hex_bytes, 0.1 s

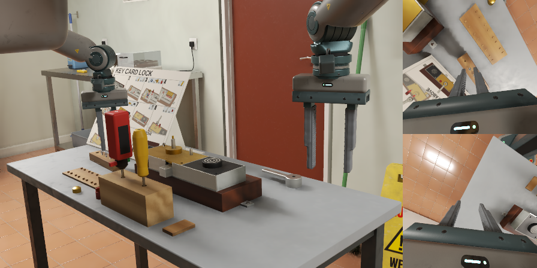R 227 273 833, 0 100 0, -88 0 47, 56. L -290 350 1332, 0 100 0, -98 0 -21, 23. Base. Camera 417, -1 24 97, 100 5 0

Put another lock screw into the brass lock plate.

8008008008008008008F480180082B800800800D26800800800
